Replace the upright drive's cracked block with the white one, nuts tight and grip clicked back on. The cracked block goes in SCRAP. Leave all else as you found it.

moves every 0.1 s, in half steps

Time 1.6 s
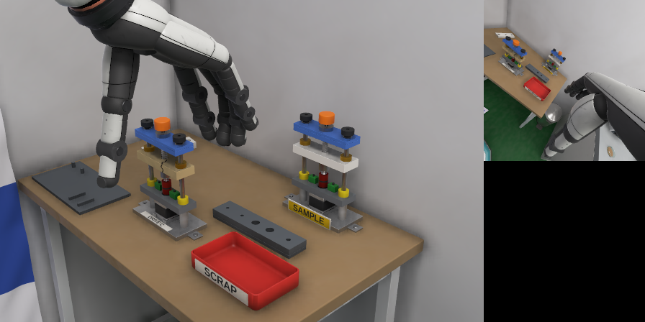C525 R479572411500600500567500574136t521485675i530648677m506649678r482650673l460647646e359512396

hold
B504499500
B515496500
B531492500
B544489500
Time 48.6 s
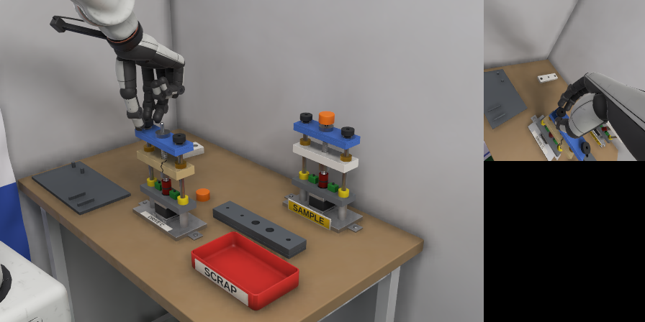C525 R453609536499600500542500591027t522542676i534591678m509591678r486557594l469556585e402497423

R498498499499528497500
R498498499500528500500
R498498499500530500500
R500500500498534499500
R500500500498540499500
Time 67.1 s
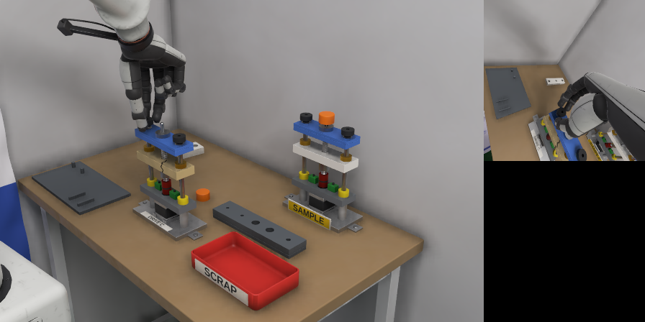C525 R453609536499600500524500597028t521542677i534591678m508591678r486556593l470555584e404497426

R497498498499534497500r500501501
R498498499501532498500
R499498497501530498500
R498498499499528497500
R498498499498528499500
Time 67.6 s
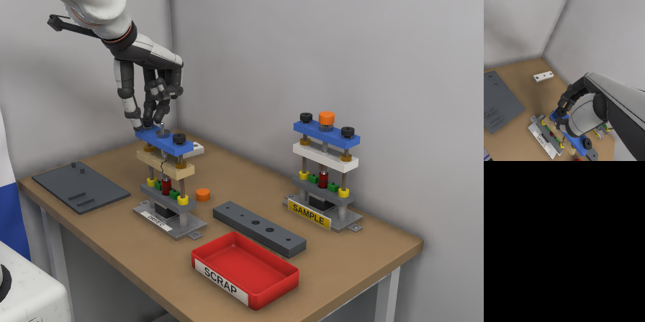C525 R453609536500600500551500586028t521542677i534591678m508591678r486557594l470555585e401497423

R500498500500530500500
R500500500500534500500
R498500499498540499500
R498498499499546497500
R500498500499556497500
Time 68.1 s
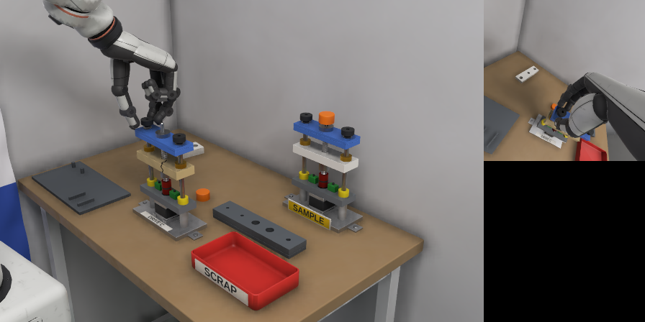C525 R453609536500600500579500561028t521542677i534591678m508591678r486557594l470555585e401497424

R500500500498572499500
R499500502498584499500
R499496502498590499500
R499494502498592499500
R500494500497598501500
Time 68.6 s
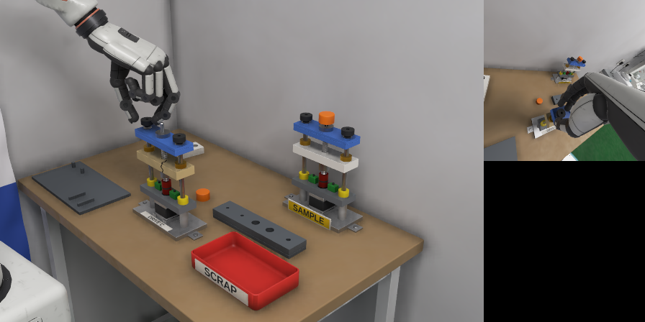C525 R453607537501600502599499485028t521542677i534591678m508591678r486557594l470555585e403499441

R500496500496602503500
R500500500496602503500
R500502500496606503500
R501504498496608503500
R501504498498610503500
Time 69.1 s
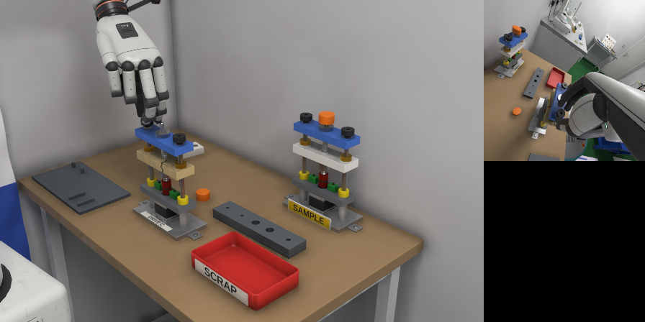C525 R454607538501600500541499409028t521542677i534591678m508591678r486557594l470555585e410512467

R501506498500610504500
R502510497501608503500
R502512497501608503500
R500508496502606505500
R500502496503606504500
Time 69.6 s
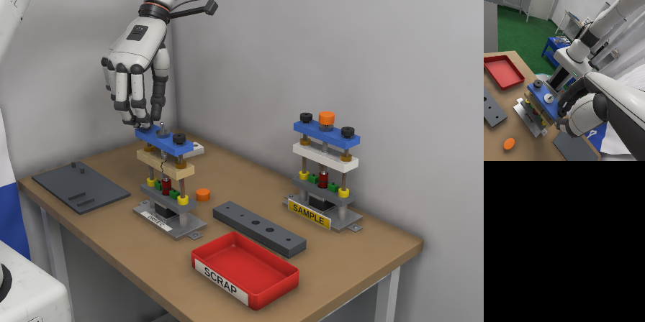C525 R454609537502600499445500417028t521542677i534591678m508591678r486557594l470555585e424523477

R500500496503600504500t500502500i500499500
R499498497504578505500t500506500i500494500m501496501
R499496497504550505500
R499496497503526502500t500506500i500494500m500495500
Rt500503499i499498499m500498499
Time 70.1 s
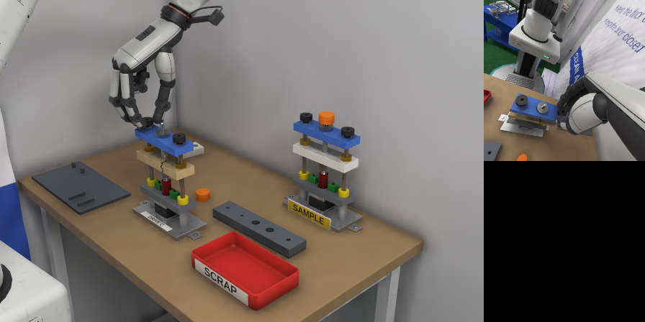C525 R454609537501600499410500455018t521548677i534587679m509588679r486557594l470555585e430521471

Rt501510497i498494498m499495497r500500498l501500498
Rt502518493i498490496m499491495r500500496l501501496
Rt502522492i498487496m499489495r500500496
R498496499502482501500r500500496l501501496
R498496499502456501500t501514496i498490497m500492497r500500496l501501496
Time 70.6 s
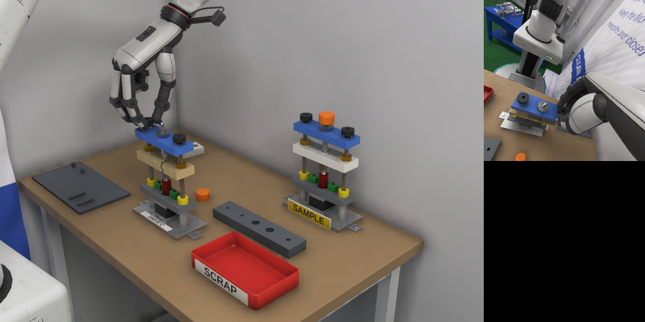C525 R455609537500600500415500447014t522551676i534585678m508586677r486557588l470557580e430521472

R496496500500432500500t500515495r500501496
R496496500500414500500t500517495i498489497m500491497r500501496l500501497
R496496500498402499500t500521493i497488496m500489496r500501496l500501497
R496496500498396499500m500490496r499501496l500501497
R496496500498390499500r499501496l500501497
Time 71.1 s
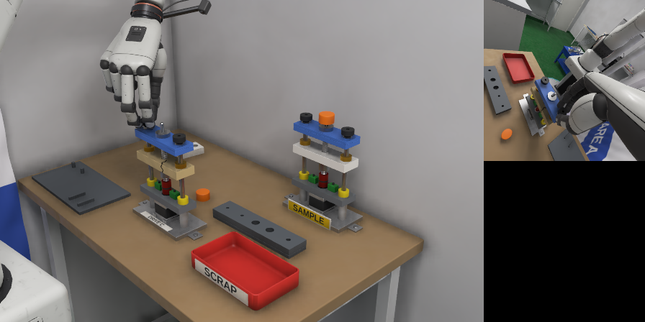C525 R454609538499600501485501401014t522550676i534585678m508586678r486558582l470558575e422521477

R497494498498390499500l500501497
R495494497499390497500r500502498
R495494497499390497500
R497494496499390497500
R497494496501390498500r499502499
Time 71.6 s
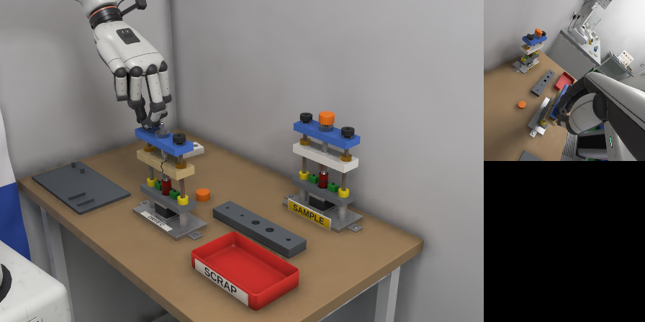C525 R453609537499600499577500436014t522550676i533585678m508586678r486560580l469559572e408509463

R498494495501390498500
R498494495501394498500
R498494495501398498500
R499494493503400499500t499522492i498488496
R501494494502404501500
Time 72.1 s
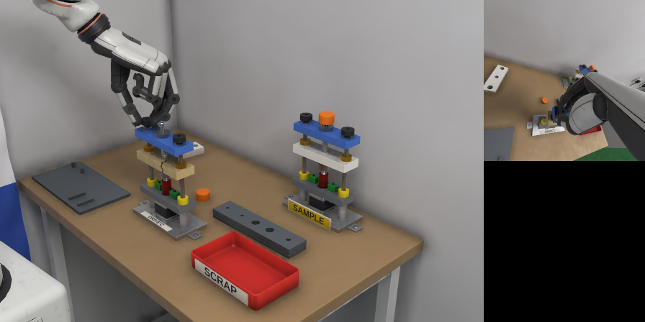C525 R453609537500600499596500528014t522550676i534585678m508586678r485561579l469559572e403498436

R501494494502418501500
R500494496504430500500
R500494496504440500500
R502494497503450499500
R502494497502458501500
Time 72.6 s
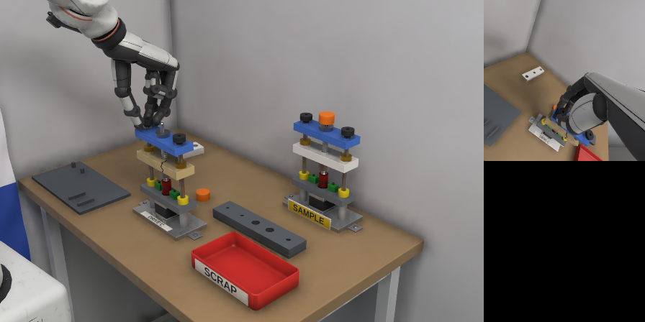C525 R453609536501600499564500577014t521550676i534585678m508586678r485561579l469559572e401497424

R502494497502464501500
R504494497502468501500
R504494497502470501500
R504494497502470501500
R504494497502470501500
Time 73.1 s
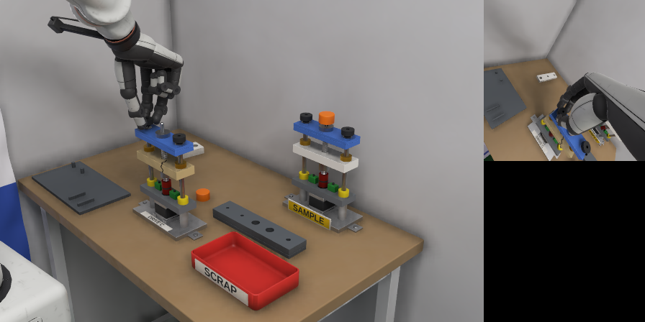C525 R453609536501600499541500591014t521551676i534585678m508586678r485561579l469559572e402497423

R504494497502470501500
R504498497501468503500
R501500498501464503500
R501500498501458503500
R501500498500454500500
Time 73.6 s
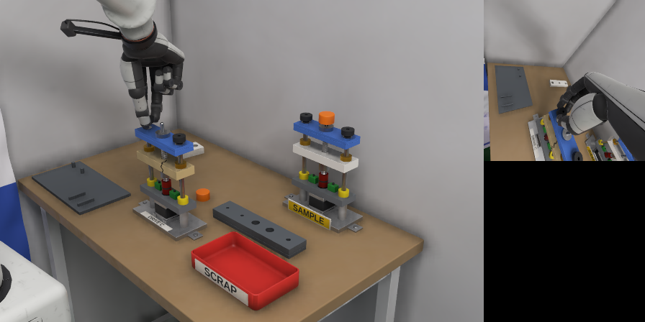C525 R454608536501600500505500600013t520551676i534585678m508586678r485561579l469559572e404497426

R501498498501446503500
R501498498501436503500
R504500500501424503500
R503500499499414502500
R502500501498406503500
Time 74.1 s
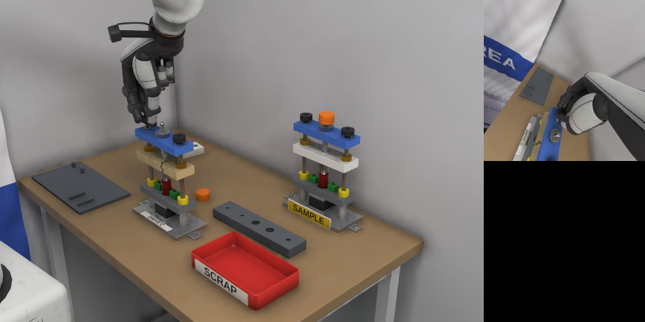C525 R454608536502600501440500580013t520551676i534585678m508586678r485561579l469559572e416500438

R502500501498400503500
R503500499496396503500
R503500499496398503500
R500500500496424503500
R498502499495460502500
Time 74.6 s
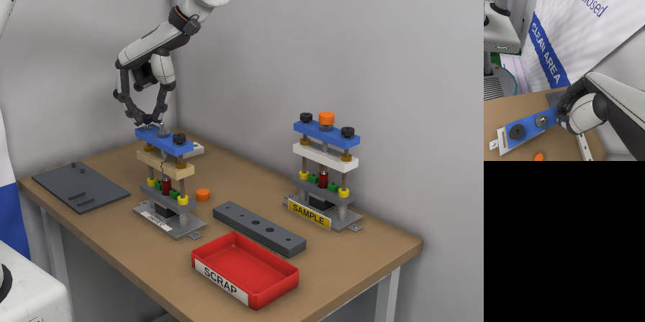C525 R454608537500600502401500513013t520551676i534585678m508586678r485561579l469559572e429511458

R499500497495486502500
hold
Rt501519493m500490496
Rt500513496i498491497m500493497
hold
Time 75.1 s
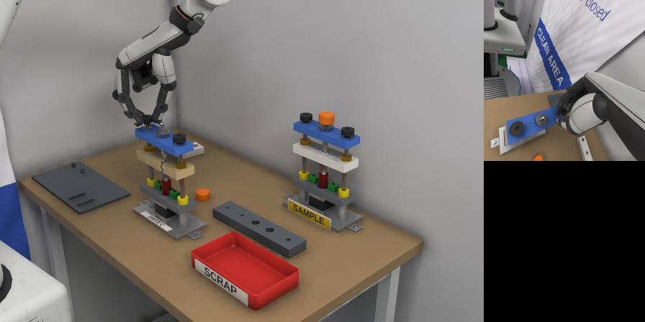C525 R454608537500600500400500507014t520550676i534585678m508586678r485561579l469559572e430513461

R499490497
R500482496
R500474496
R501470498
R501476498
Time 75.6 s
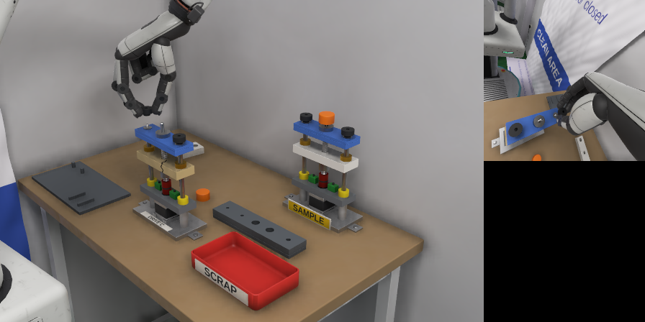C525 R454603537500600500400500507014t520550676i534584678m508586678r485561579l469559572e429512460

R499490497
Rt501514495
hold
hold
Rt501514496
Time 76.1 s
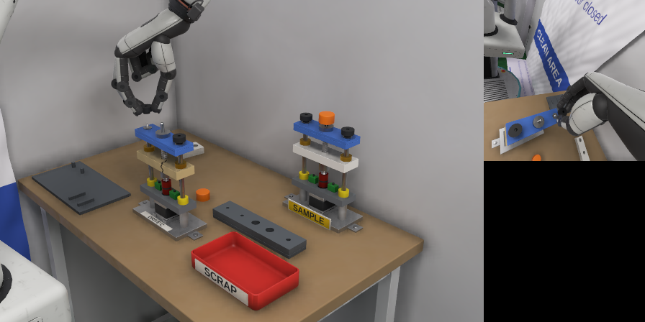C525 R454602537500600500400500507014t520550676i534584678m508586678r485561579l469559572e429512460

R501496503500504500500
R505494519500516500500
R511488538501532498500
R517484560501552498500t502516495
R519478577503566499500t502518494i498490496m500492496
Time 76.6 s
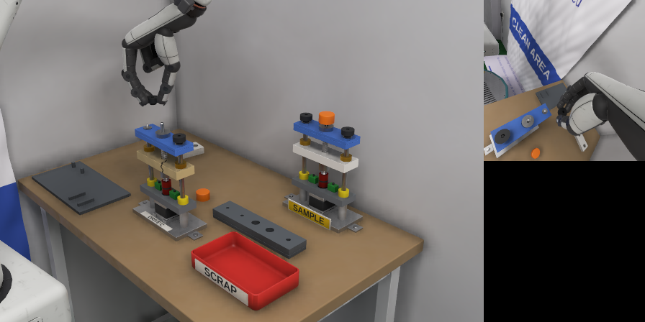C525 R457600547500600498407500536014t520550676i534584678m508586678r485561579l469559572e430513460

R523476586503572499500t502521493i498489496m500490496
R524476589504576497500t502522493i498488496
R523480586505576498500
R519492577506574497500
R518512563505574496500
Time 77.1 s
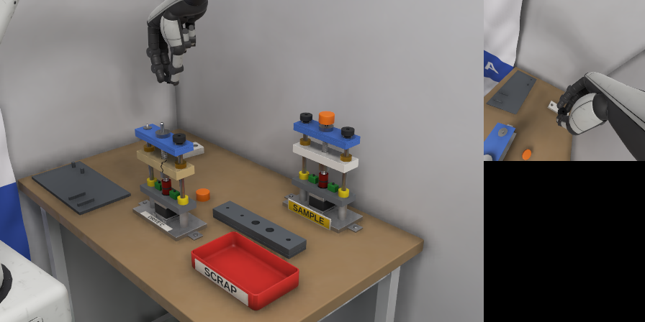C525 R463597570499600498451502587013t520551676i534584678m508586678r485561579l469559572e429513461

R513534551505572496500
R510554535506570497500
R505566524505566496500
R503566515505560496500
R502560513505552496500
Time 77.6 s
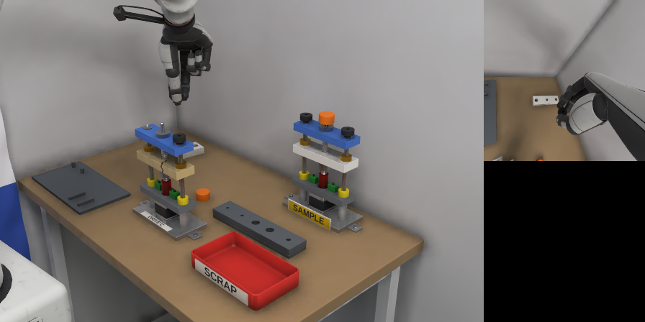C525 R465613578498600499509501600013t520551676i534584678m508586678r485561579l469559572e423511461

R502554508503544495500
R502548508502538497500
R501540507502534497500
R502536505500530496500
R499534506500528496500
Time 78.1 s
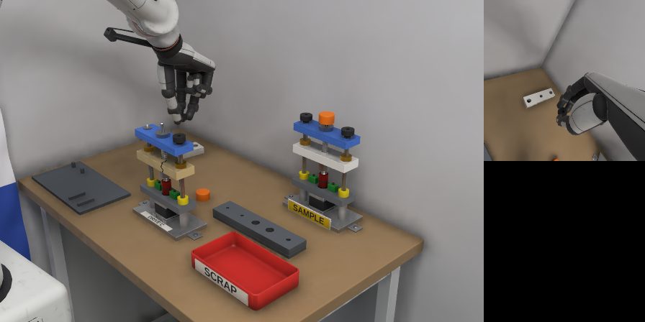C525 R466625581499600499541501591013t520551676i534584678m508586678r485561579l469559572e421512465

R502532505501526498500
R500532504501526498500
R502536505501528498500
R501538507501530498500
R502544508499536497500
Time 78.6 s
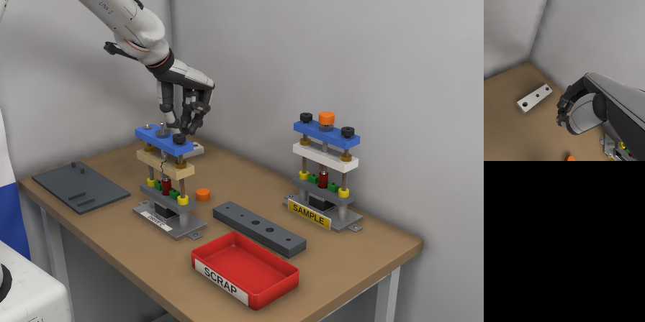C525 R467635584499600500565500576013t520551676i534584678m508586678r485561579l469559572e419516471

R504552509499544497500
R503562511499548497500
R504572509499544497500
R503572506499534497500t503520493i497487495
R501560503501516498500
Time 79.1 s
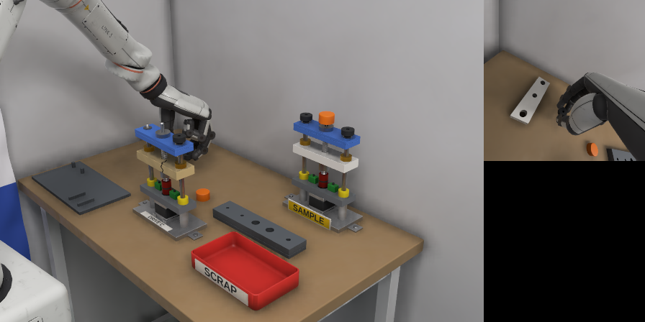C525 R467653587500600500588501548013t520551676i534584678m508586678r485561579l469559572e418528484

R499544497
R500530496
R499518497t502519493i497488496
Rt502513496i498491497m501493497
Rt502515495
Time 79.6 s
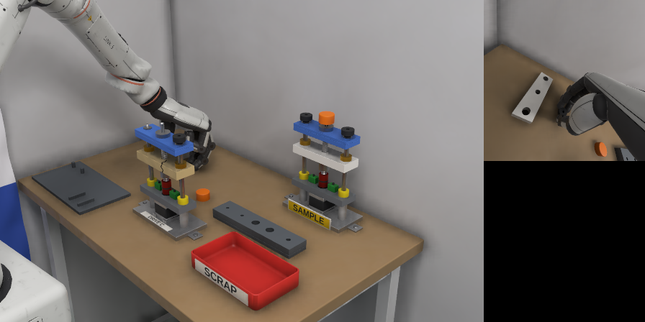C525 R467659587500600500588500548014t520550676i533584678m508586678r485561579l469559572e419532487

Rt502518494i498489496m500492496
Rt503520493i498488496m500490496
R500502496t502512497i498493498m500494498
R500500496t500502500i500499500m500499500
R500498496t500499500i500501500m500501500l500500501
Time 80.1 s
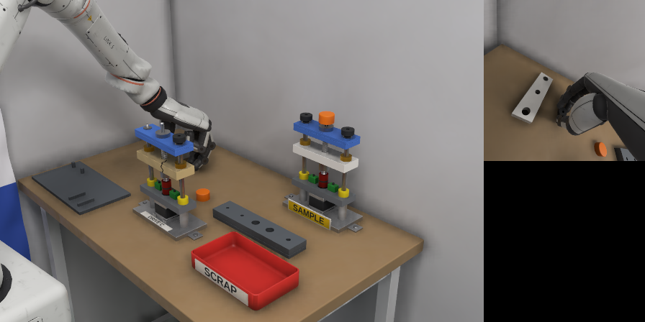C525 R468659587500600500588500548016t521549676i534585678m509587678r485561579l469559572e419532487

R500498496t500498500i500502500m500502500l500500501
Ri499502500m500502500l501500500
Rt500498500i500503500m500502500l501500500
Rt500492500i500507500m500506500r500498503l501498503
Rt501491500i500508500m500507500r501496505l500499505
